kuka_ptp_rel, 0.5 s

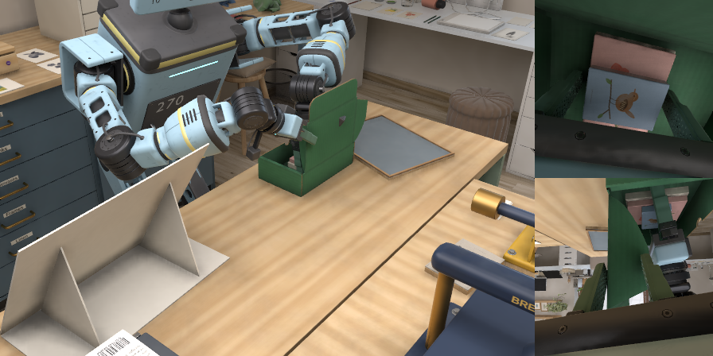R joints 106 25 -57 80 -75 72 -49, 595 -13 154, 4 79 -61, -98 -8 -16, 41. L joints 137 23 -113 98 97 -71 76, 535 95 16, 14 1 -99, 8 -100 0, 97. Torso joints 384. Base. Camera 1446 -962 808, -61 60 -52, 70 72 0

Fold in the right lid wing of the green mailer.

R: PTP_REL {A1 -0.04, A2 -0.01, A3 0.09, A4 -0.22, A5 0.10, A6 0.11, A7 -0.31}
R: GRIP(1.4)
L: PTP_REL {A1 -0.03, A2 -0.03, A3 0.00, A4 -0.08, A5 0.02, A6 -0.01, A7 -0.04}
L: GRIP(97.7)
